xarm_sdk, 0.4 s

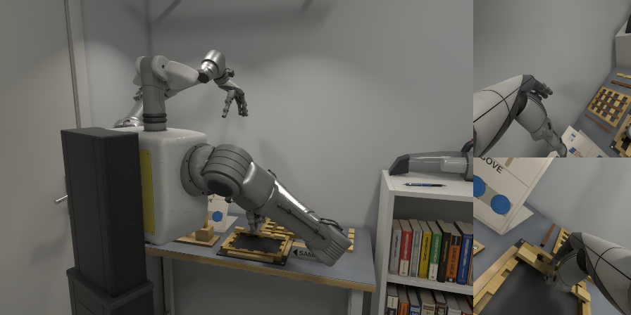R 498 -5 49, 3 1 -100, 93 37 4, 4, tips 16 36 134, 17 64 134, 7 49 68, -11 47 60. L 571 153 501, 0 0 -100, -100 0 0, 104, tips 9 10 133, 25 -112 135, 6 -113 135, -11 -113 131. Base. Camera -499 -770 602, 74 64 -20, 65 -76 -1
right.set_servo_cartesian([497.9, -5.4, 49.3, 177.9, 0.1, 111.6])
right.set_gripper_position(29)
right.move_thumb(16.3, 36.4, 133.6)
right.move_index(17.1, 63.7, 134.1)
right.move_middle(7.0, 48.5, 68.0)
right.move_ring(-10.9, 47.1, 60.1)
left.set_servo_cartesian([570.8, 153.4, 500.8, 179.9, 0.0, -90.0])
left.set_gripper_position(850)
left.move_thumb(8.8, 10.0, 133.1)
left.move_index(24.9, -112.4, 134.9)
left.move_middle(6.5, -112.6, 135.3)
left.move_ring(-11.3, -113.2, 131.3)
base.move(0.0, 0.0, 0.0)

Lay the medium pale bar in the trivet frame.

right.set_servo_cartesian([498.3, -6.9, 48.5, 177.9, 0.0, 111.6])
right.set_gripper_position(0)
right.move_thumb(16.3, 55.3, 126.6)
right.move_index(20.1, 46.7, 127.1)
right.move_middle(6.9, 48.6, 68.0)
left.set_servo_cartesian([570.6, 153.2, 500.9, 179.8, 0.1, -90.0])
base.move(0.2, 0.1, 0.0)
